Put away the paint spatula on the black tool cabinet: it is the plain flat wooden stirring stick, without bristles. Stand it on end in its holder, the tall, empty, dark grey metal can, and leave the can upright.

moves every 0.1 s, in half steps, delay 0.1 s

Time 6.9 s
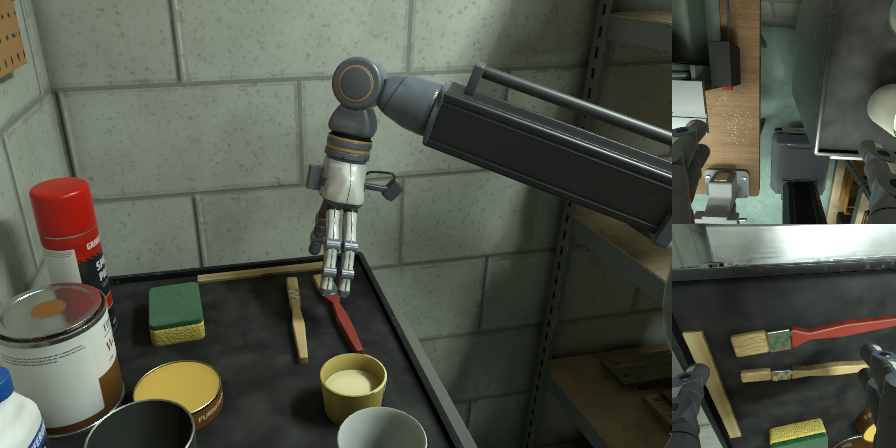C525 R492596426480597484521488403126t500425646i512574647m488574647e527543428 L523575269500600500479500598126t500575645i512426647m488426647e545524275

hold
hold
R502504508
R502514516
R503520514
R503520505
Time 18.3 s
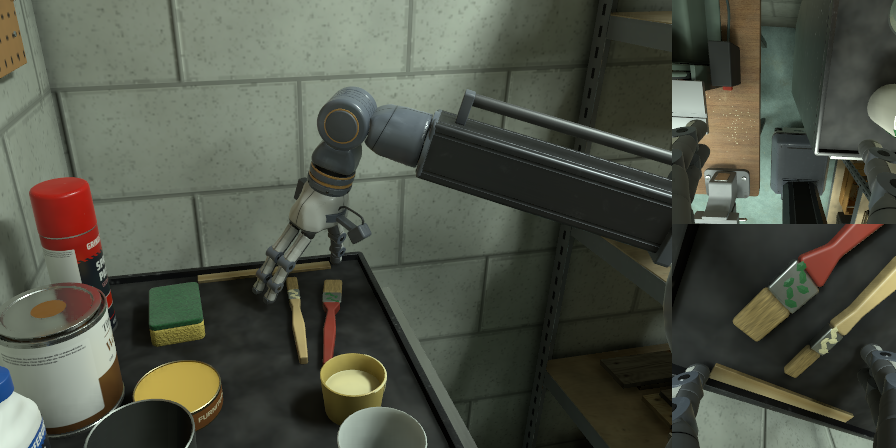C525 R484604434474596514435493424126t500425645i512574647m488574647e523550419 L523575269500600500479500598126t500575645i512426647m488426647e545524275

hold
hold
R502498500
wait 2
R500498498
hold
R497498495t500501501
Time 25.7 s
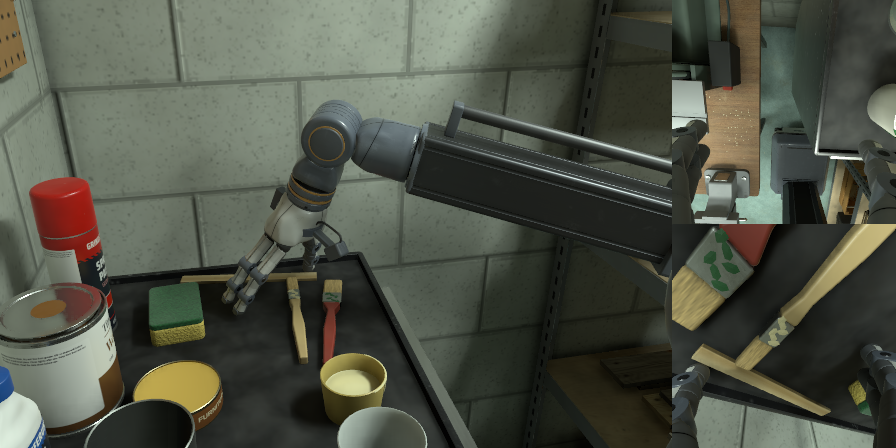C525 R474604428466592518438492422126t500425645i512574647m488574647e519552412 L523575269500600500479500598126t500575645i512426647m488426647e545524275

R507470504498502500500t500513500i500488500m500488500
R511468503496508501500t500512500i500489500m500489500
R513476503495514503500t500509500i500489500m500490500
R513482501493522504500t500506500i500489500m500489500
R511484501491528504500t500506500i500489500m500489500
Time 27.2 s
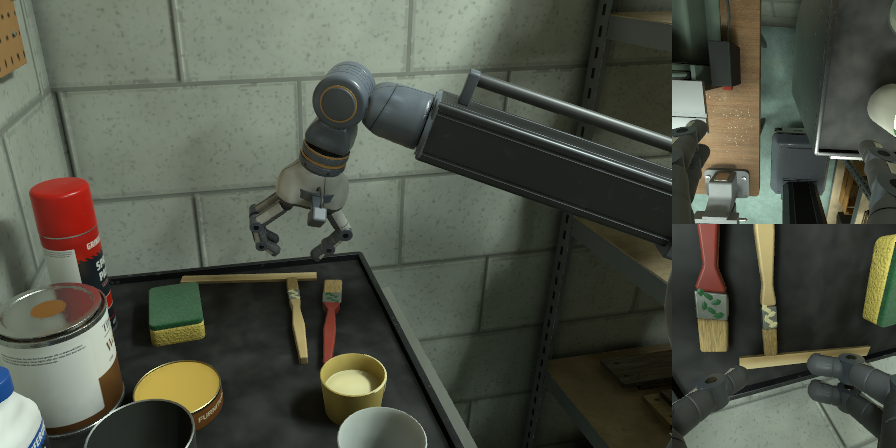C525 R480594431469593519405472484042t500465635i512524631m488525631e522543414 L523575269500600500479500598126t500575645i512426647m488426647e545524275

R508494506487534505500t500507497i500495500m500495500
R508496506487534505500t500505499
R508496506489534505500t500505500i500498500
R508496506489534505500t500503500
R508498506489534505500t500506498i500497498m500497498
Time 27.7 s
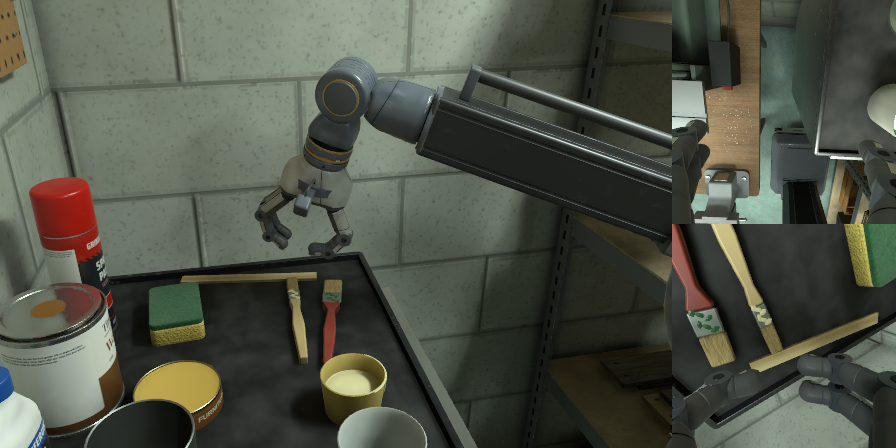C525 R481593433471594518407468517026t500475630i512518631m488519631e523542416 L523575269500600500479500598126t500575645i512426647m488426647e545524275

R508500506489534505500t500504500i500500499m500499500
R508500506489532505500t500503499i500498499m500497499
R506500507489532505500t500506497i500495498m500495498
R506502507489534505500t500501500i500500501m500499500
R506502507489534505500t500501501i500502501m500502501
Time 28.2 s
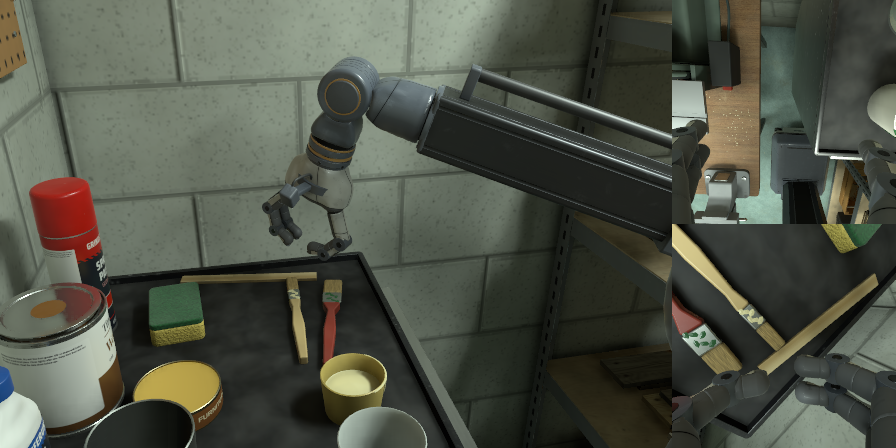C525 R483594434472594517417467545018t500480628i512516629m488516630e523543418 L523575269500600500479500598126t500575645i512426647m488426647e545524275

R506504507489534505500t500499502
R504504507487534505500
R503506505487534505500
R504506507489534505500
R504508507489534505500
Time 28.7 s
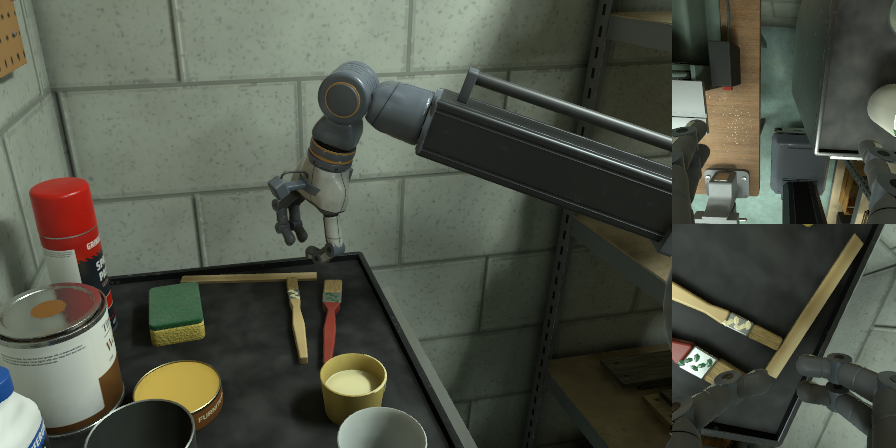C525 R483596436473595515440471575019t500481629i512517630m488517630e523544420 L523575269500600500479500598126t500575645i512426647m488426647e545524275

R503508505489532505500
R501510506489532505500
R501510506489534505500
R501510504489532505500
R501510504491528504500
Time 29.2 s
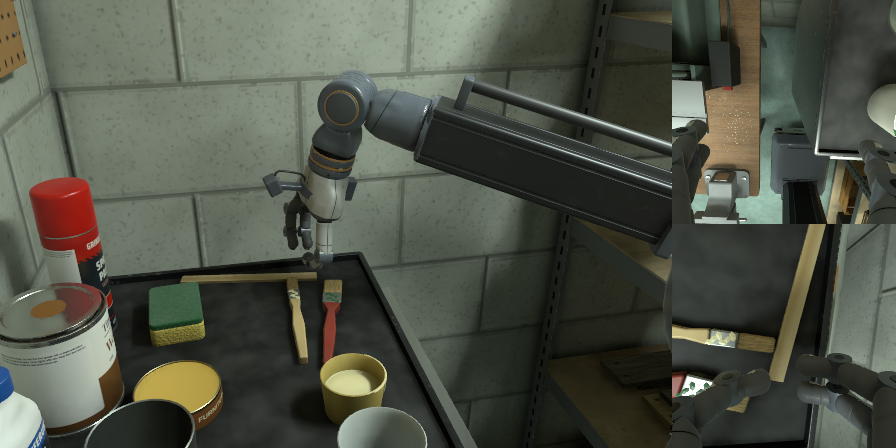C525 R483599438473595513465477591019t500481629i512518630m488517630e523547422 L523575269500600500479500598126t500575645i512426647m488426647e545524275

R501512504493524504500
R500514502494518501500
R500510502496508501500
hold
hold
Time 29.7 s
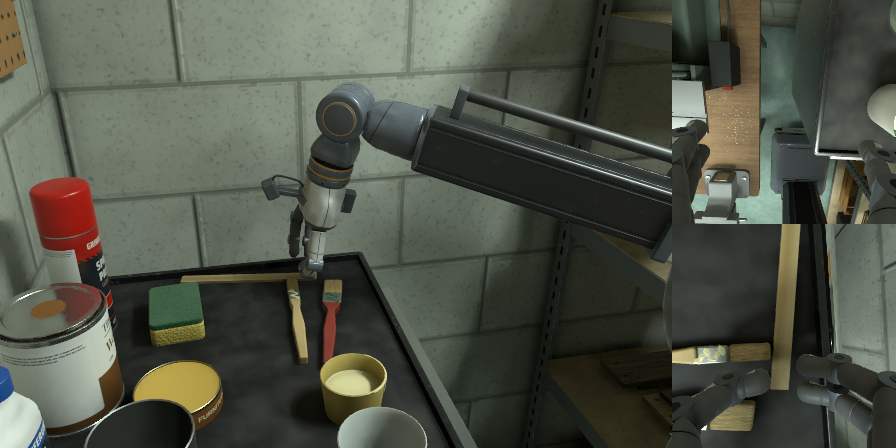C525 R483603439473596512484483597019t500481629i512518630m488517630e523550424 L523575269500600500479500598126t500575645i512426647m488426647e545524275

hold
hold
R502508500
R502518501
R502520501
R502516500
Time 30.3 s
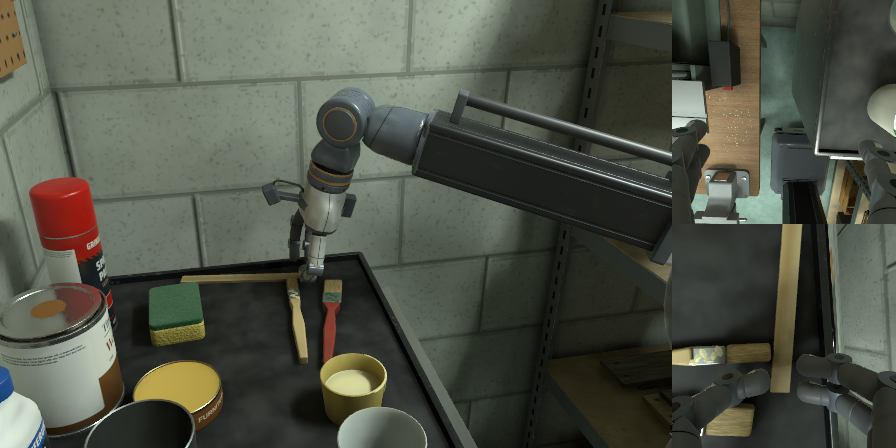C525 R483606439473596512483483597019t500481629i512518630m488517630e523552424 L523575269500600500479500598126t500575645i512426647m488426647e545524275

R504512499
R504506499
hold
hold
Rt500506500i500495500m500495500
hold
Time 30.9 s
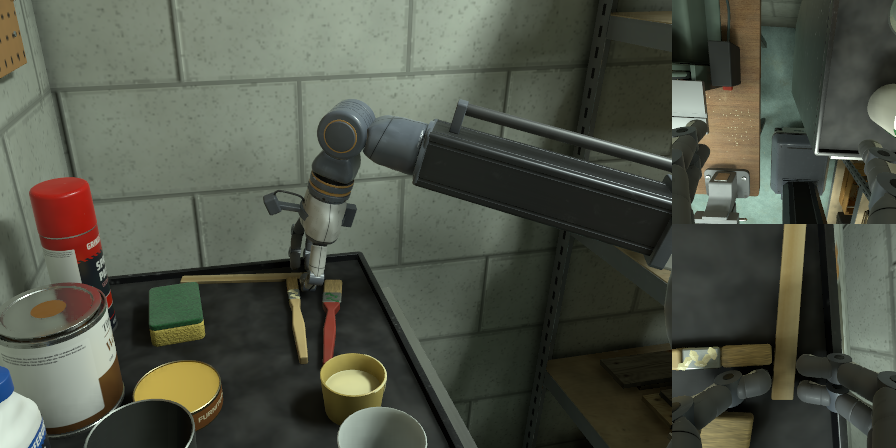C525 R483609439473596512483483597019t500482629i512517630m488517630e523555424 L523575269500600500479500598126t500575645i512426647m488426647e545524275

Rt500505501m500495500
Rt500498501i500495501m500499500
Ri500495500m500500499
R500500500i500495500
R502500500i500495500
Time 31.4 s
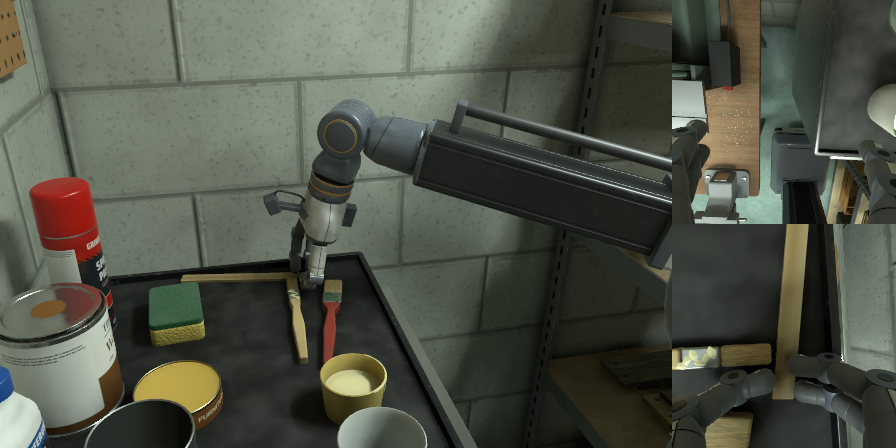C525 R483609439473596512483483597011t500485629i512510631m488515631e523555424 L523575269500600500479500598126t500575645i512426647m488426647e545524275

Ri500495500
R502500500t500502500i500499499m500498500
Rt500505498i500498498m500496498
Rt500508497i500496497m500493498
Rt500507497m500493497
Rt500507497m500492497
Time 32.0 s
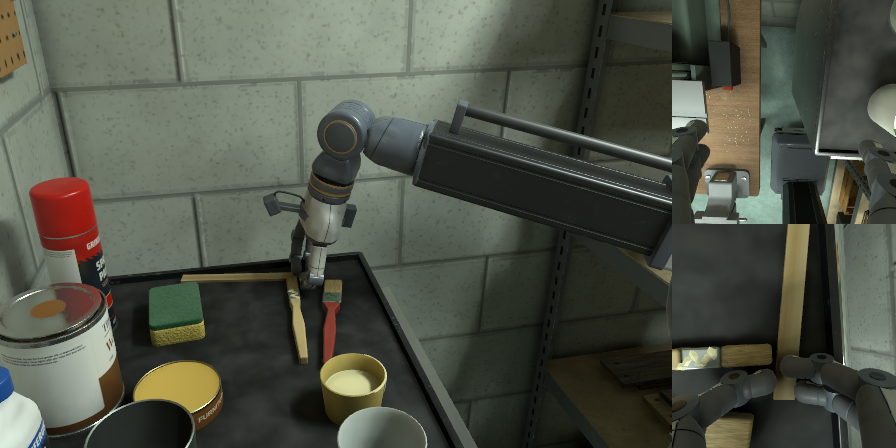C525 R483609439473596512483483597008t500486629i512505629m488515630e523555424 L523575269500600500479500598126t500575645i512426647m488426647e545524274

Rt500507496i500498499m500491496
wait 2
R502494501
R502490501
R502484500t500506497i500500501
R502478500t500504498i500502501m500493497
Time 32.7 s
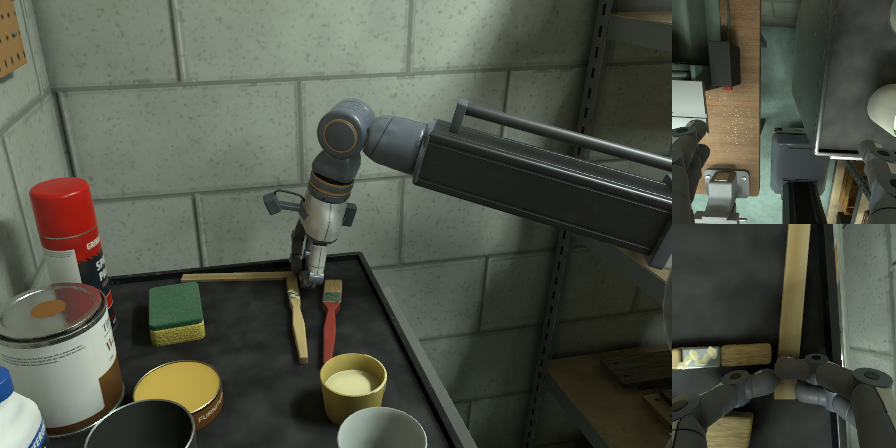C525 R483608439473596512483483597005t500487629i512501627m488516631e523554424 L523575269500600500479500598126t500575645i512426647m488426647e545524275

R502470500t500503499i500503502m500493498
R502464500i500502501
R504462499
R504466499t500504498m500494497
R502478500
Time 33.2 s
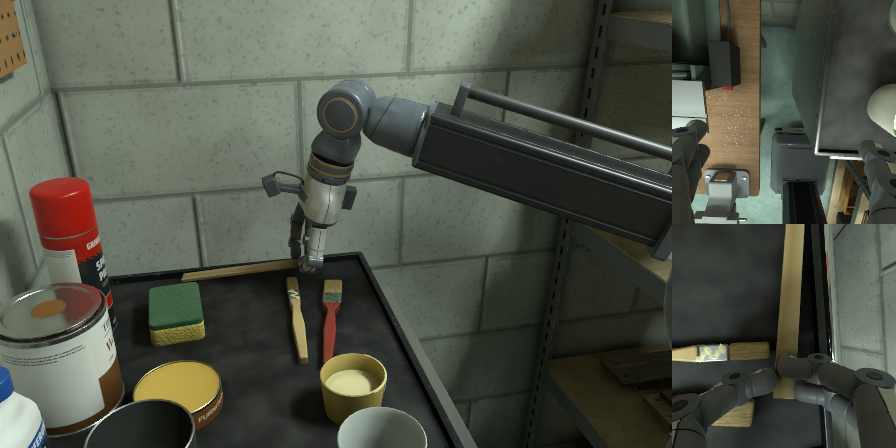C525 R483601439473596512483483597006t500486630i512504629m488515632e523548424 L523575269500600500479500598126t500575645i512426647m488426647e545524275

hold
hold
R504496499
hold
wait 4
R509478496
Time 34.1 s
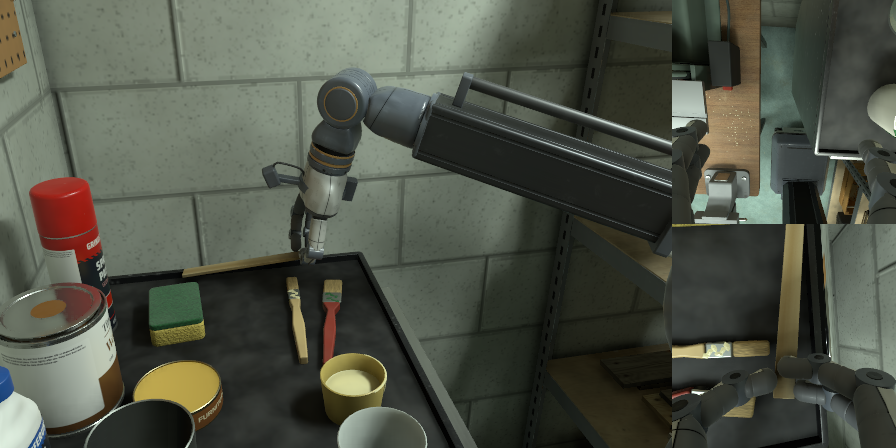C525 R483599439473596512483483597006t500486630i512504629m488515632e523546424 L523575269500600500479500598126t500575645i512426647m488426647e545524275

R516462490502500500500
R517448485504498501500
R512440481506494500500
R506436476514484499500
R501436473522476499500
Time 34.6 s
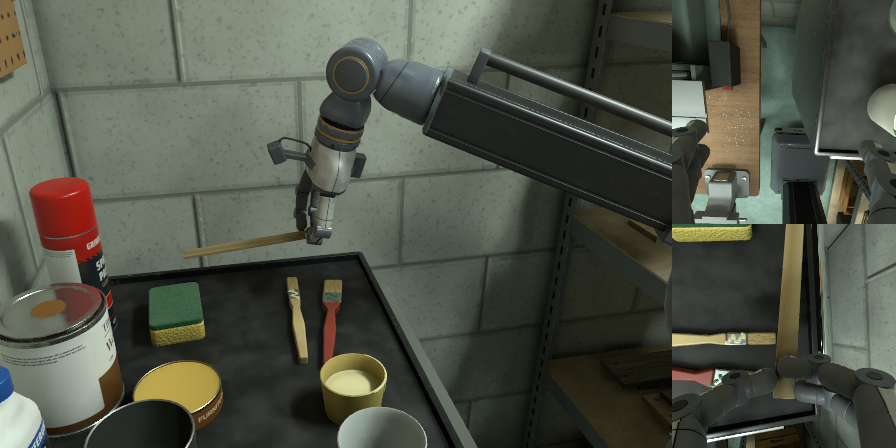C525 R486587435473595515480479596006t500486630i512504629m488515632e526538420 L523575269500600500479500598126t500575645i512426647m488426647e545524275

R497438470527472500500
R492440467531470501500
R493444463533468500500
R498444457533466500500
R499446455533466498500
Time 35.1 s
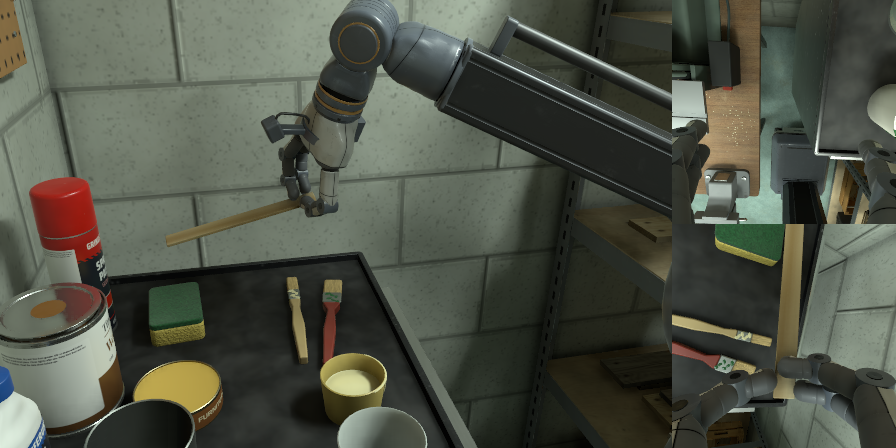C525 R484572427467589532455455578006t500486630i512504629m488515632e527528405 L523575269500600500479500598126t500575645i512426647m488426647e545524275

R499448453533466500500
R496450450533466500500
R495452448533466500500
R495452446531466501500
R495454446531466499500
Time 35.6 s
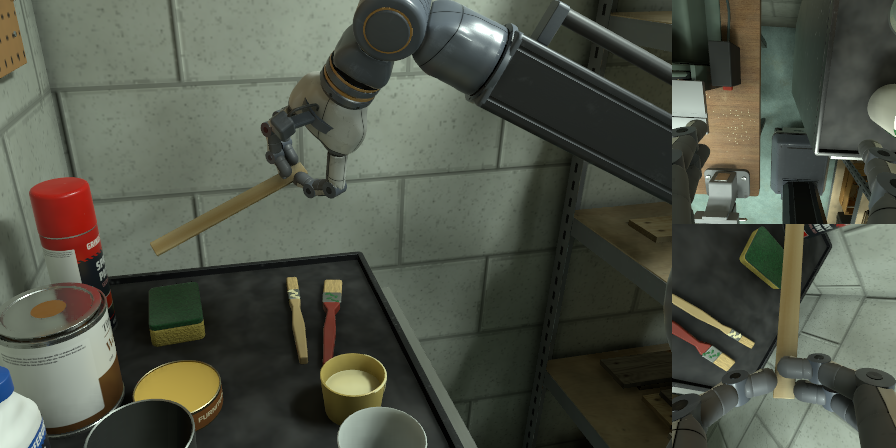C525 R482559414455577545435437543006t500486630i512504629m488515632e532522387 L523575269500600500479500598126t500575645i512426647m488426647e545524275

R494458444533466498500
R492460442533466500500
R493460440533466500500
R493462438531466501500
R491464438531466501500
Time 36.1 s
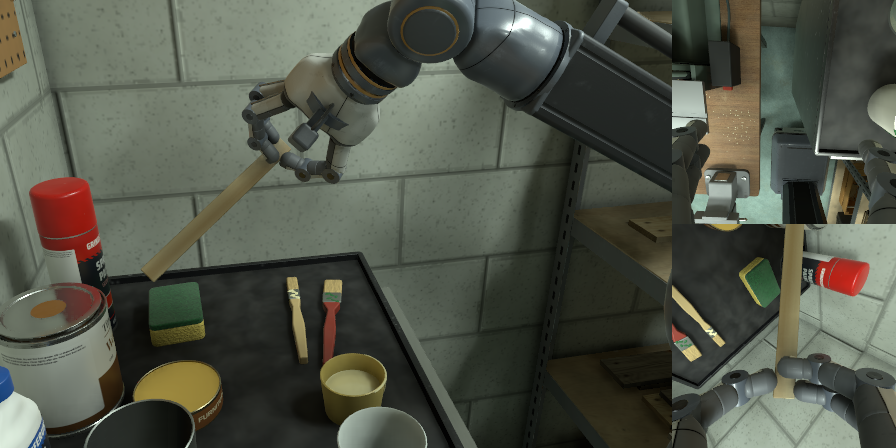C525 R479549400442565549427432504006t500486630i512504629m488515632e537520371 L523575269500600500479500598126t500575645i512426647m488426647e545524275

R491466440533466500500
R491468438533466500500
R491470438531466501500
R489472439531466501500
R489474441533466500500
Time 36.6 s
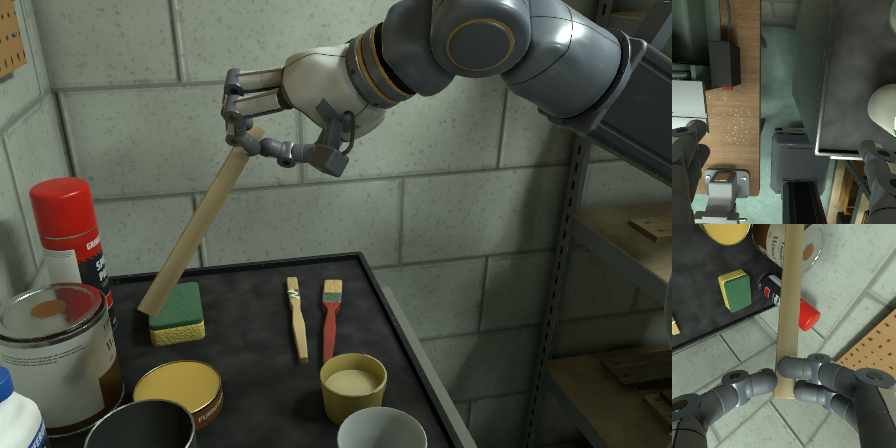C525 R476540383427551546432437461006t500486630i512504629m488515632e543520359 L523575269500600500479500598126t500575645i512426647m488426647e545524275

R489476439533466500500
R489478441531466501500
R492480442531466501500
R490480445533466500500
R490482445533466500500
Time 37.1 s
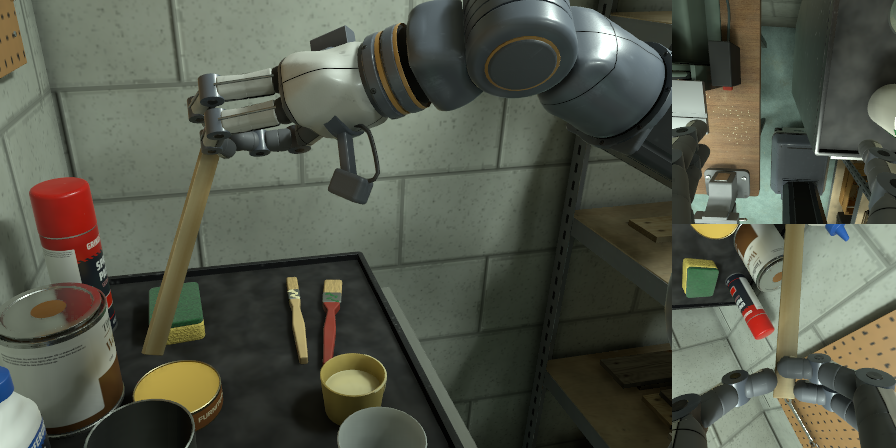C525 R472534364413538532453457423006t500486630i512504629m488515632e546522351 L523575269500600500479500598126t500575645i512426647m488426647e545524275

R490484445531466501500
R491486447531466501500
R491486449533466498500
R492488452531466499500
R493490456529466501500
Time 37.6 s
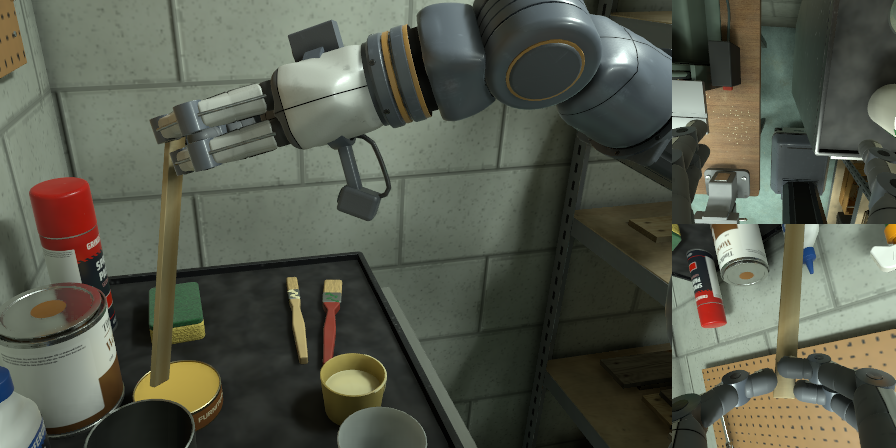C525 R468530349406532514480484403006t500486630i512504629m488515632e547522347 L523575269500600500479500598126t500575645i512426647m488426647e545524275

R495492464527470501500
R496494468525474500500
R495496470520478499500
R495496470518482500500
R497498470513486501500
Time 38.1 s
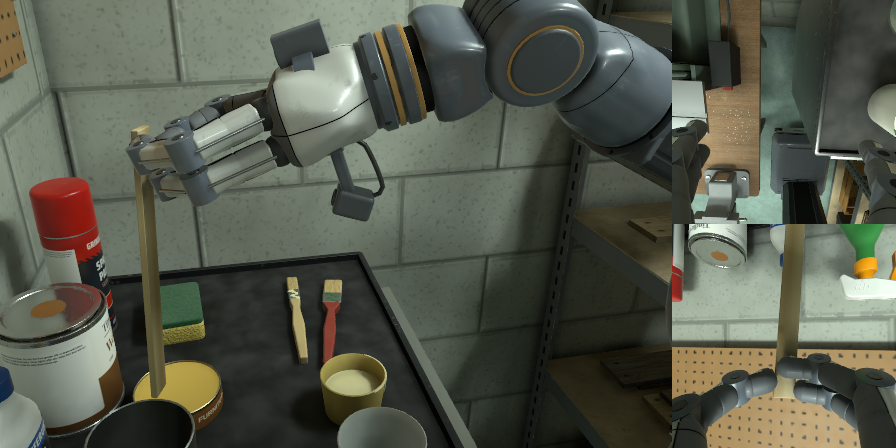C525 R466530339405530498504507400006t500486630i512504629m488515632e546522347 L523575269500600500479500598126t500575645i512426647m488426647e545524275

R499500471508490500500
R500498484
hold
hold
R502498501
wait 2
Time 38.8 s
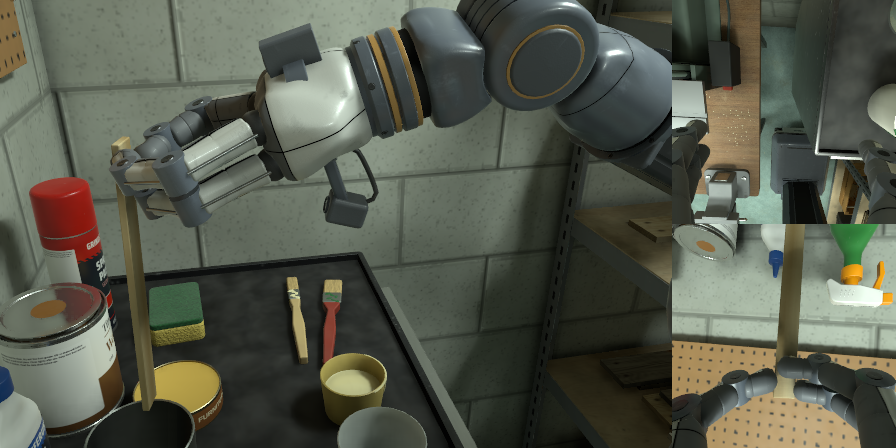C525 R465530334405531494510513401006t500486630i512504629m488515632e545522345 L523575269500600500479500598126t500575645i512426647m488426647e545524275

hold
R502498501
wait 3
R502510500
R504526499499500502500
R508540500499500504500
R513548501498500507500
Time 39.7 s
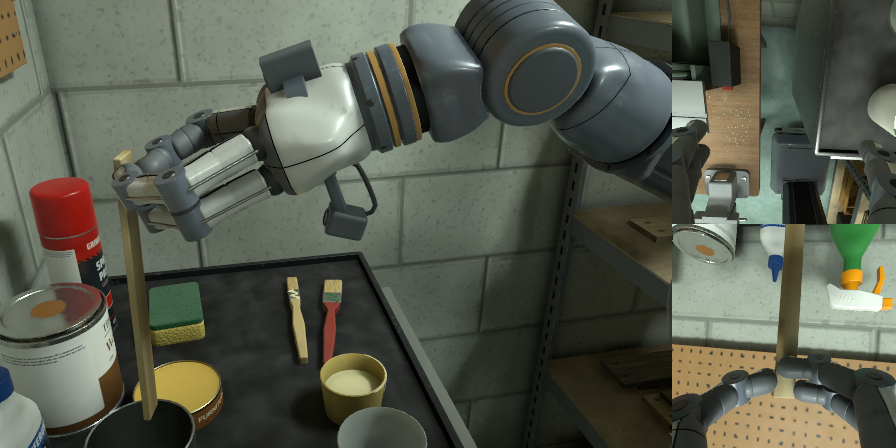C525 R465532334405531494510512401006t500486630i512504629m488515632e545525345 L523575269500600500479500598126t500575645i512426647m488426647e545524275

R515554502498500507500
R515560502498500507500
R516560504498500507500
R516558504
R513552503499500502500
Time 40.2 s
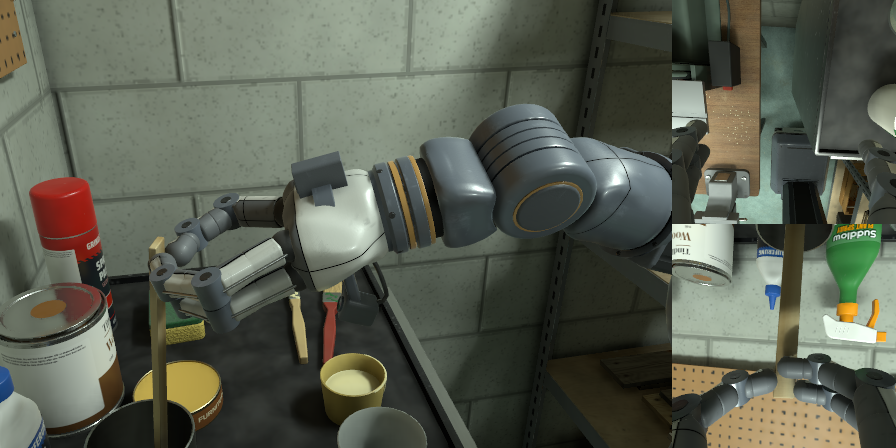C525 R468547335403525493509511401006t500486630i512504629m488515632e550542346 L523575269500600500479500598126t500575645i512426647m488426647e545524275

R511546501499500502500
R507534502
R504524501
R504512501
hold
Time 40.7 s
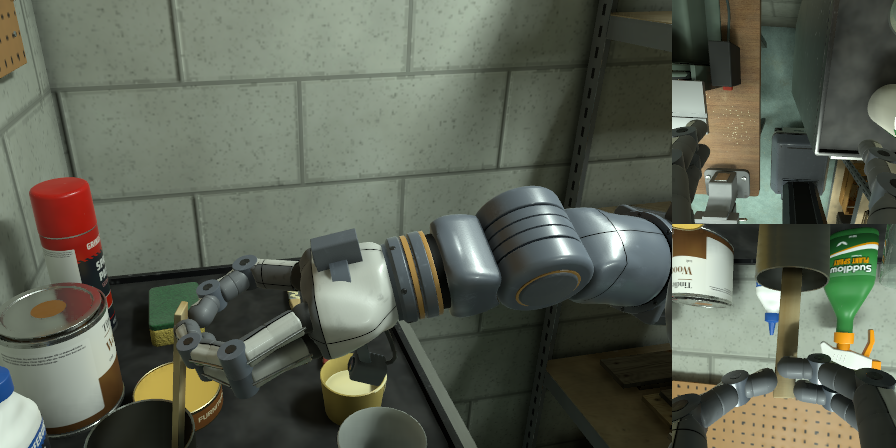C525 R470560335403523493509510401006t500486630i512504629m488515632e552553347 L523575269500600500479500598126t500575645i512426647m488426647e545524275

hold
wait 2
R502498501
R502500501
R502502501
R502502501
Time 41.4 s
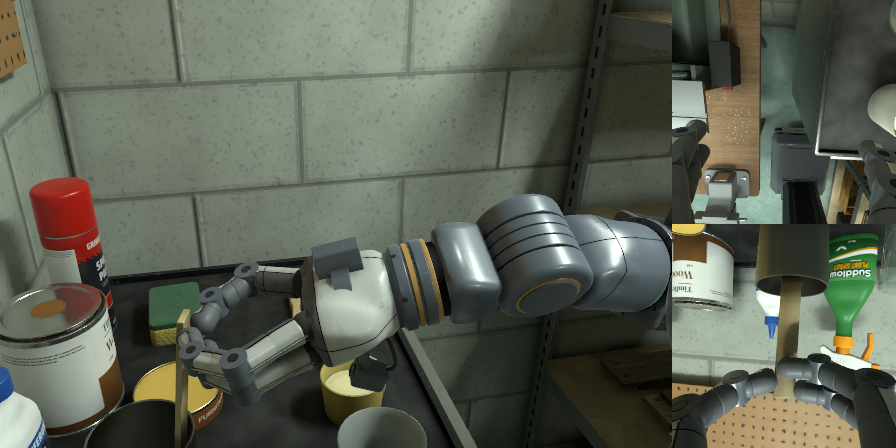C525 R470561335403523493509510401006t500486630i512504629m488515632e553553347 L523575269500600500479500598126t500575645i512426647m488426647e545524275

R502502501
R502502500
R502500500
R502500500
R502500501
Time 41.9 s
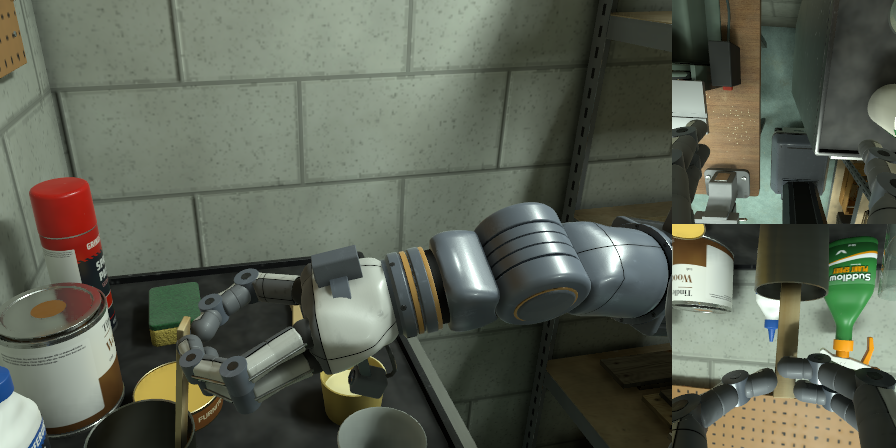C525 R470563335403523493509510401006t500486630i512504629m488515632e553555347 L523575269500600500479500598126t500575645i512426647m488426647e545524275

R502502501
R502502501
R502502501
hold
R502496501
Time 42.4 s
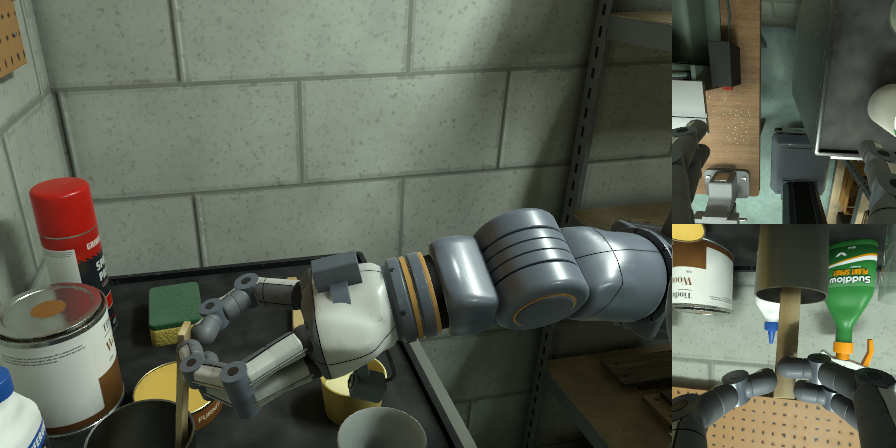C525 R470564335403523493509510401006t500486630i512504629m488515632e553556347 L523575269500600500479500598126t500575645i512426647m488426647e545524275

Rt500503499i500499500
Rm500499500
hold
Ri500499500m500499500
Rt500501500
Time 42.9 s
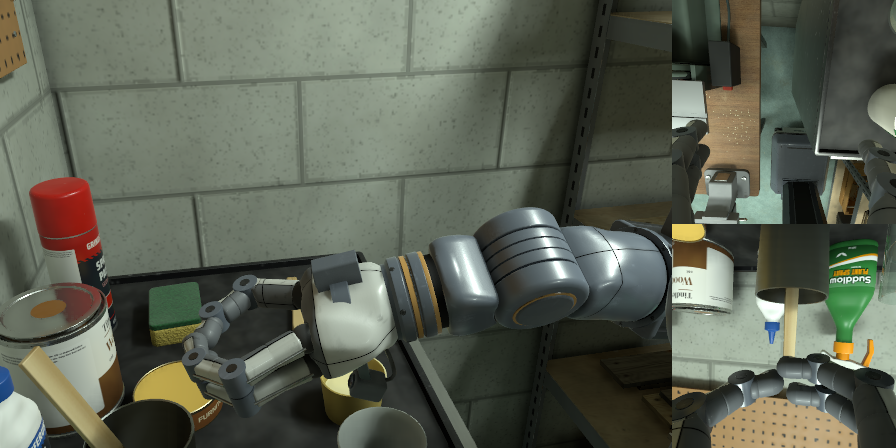C525 R470564335403523493509510401000t500491628i512503629m488509629e553555347 L523575269500600500479500598126t500575645i512426647m488426647e545524275

Rt500502499i500498500m500498500
Rt500503499m500498500
R506496500t500502499
R515492500t500494502i500508501m500506501
R525488502t500483503i500519502m500517502
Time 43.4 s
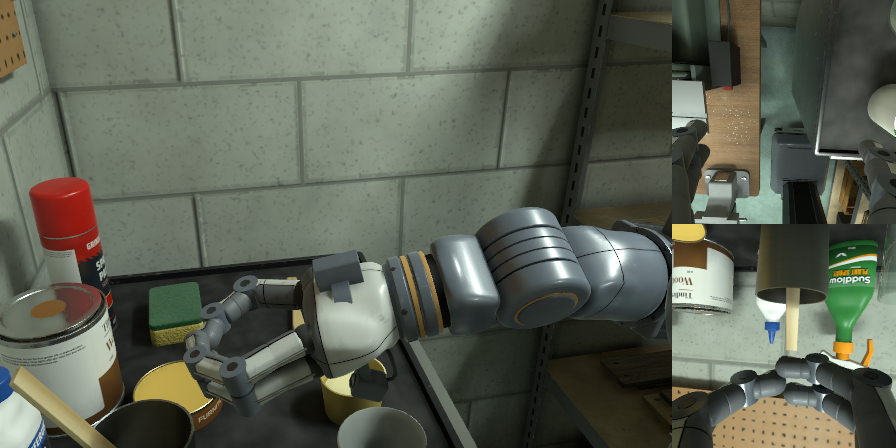C525 R471564335403523493509510401000t500493628i512502629m488507629e553555347 L523575269500600500479500598126t500575645i512426647m488426647e545524275

R536484503t500479502i500524501m500522502
R544482503t500482502
R552480503i500513500m500510500
R557478504
R554476503t500498500
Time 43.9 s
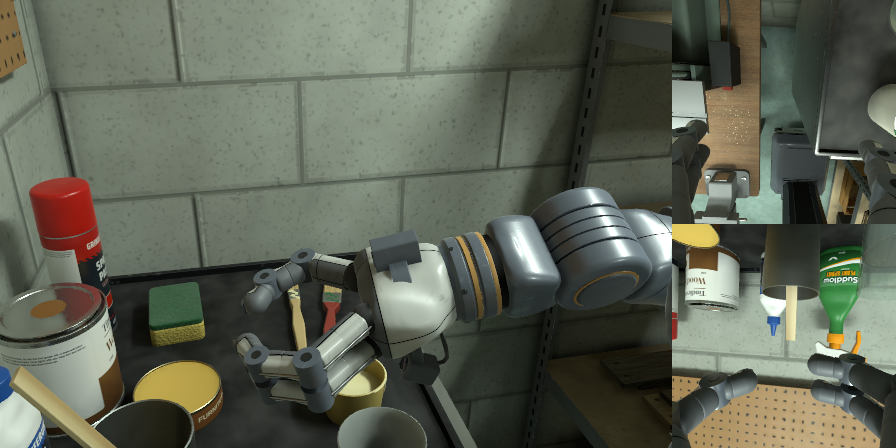C525 R481560336403523493509510401041t500470631i512527631m488529631e562553348 L523575269500600500479500598126t500575645i512426647m488426647e545524275

R549480504
R540482504t500500499
R532486502
hold
R506494500
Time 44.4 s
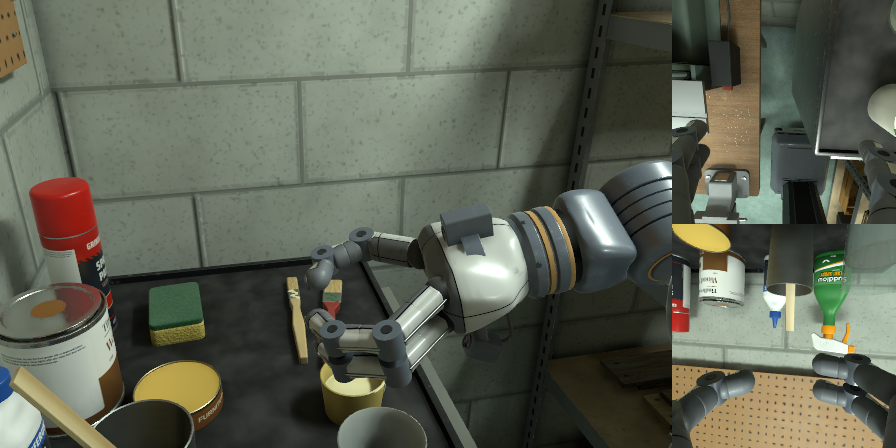C525 R491556337403523493509510401044t500469630i512529631m488530631e573550349 L523575269500600500479500598126t500575645i512426647m488426647e545524275

hold
hold
hold
hold
hold
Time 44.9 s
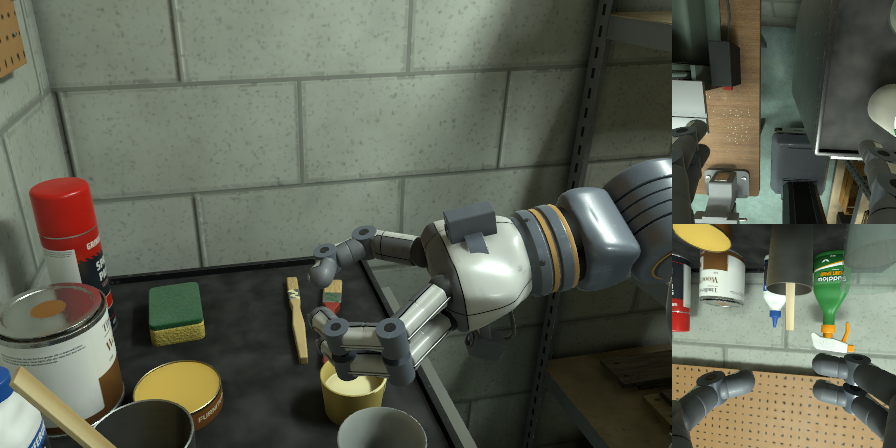C525 R492556337403523493509510401044t500469630i512529631m488530631e573550349 L523575269500600500479500598126t500575645i512426647m488426647e545524275

hold
hold
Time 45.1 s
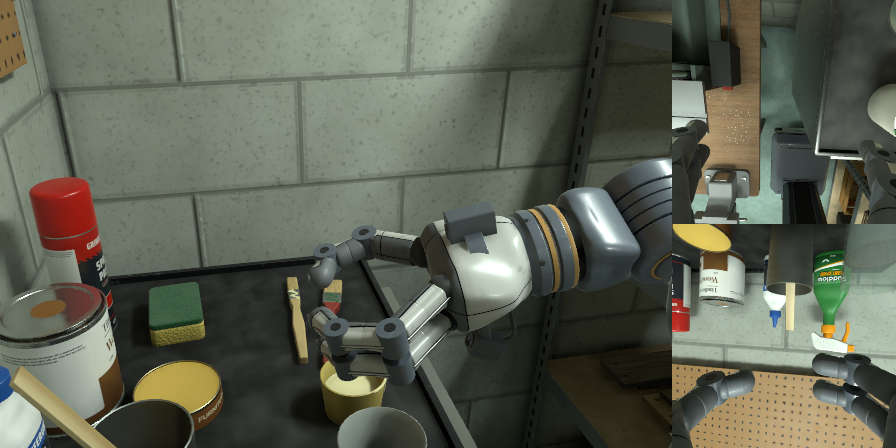C525 R492556337403523493509510401044t500469630i512529631m488530631e573550349 L523575269500600500479500598126t500575645i512426647m488426647e545524275

hold
hold
hold
hold
hold
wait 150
done
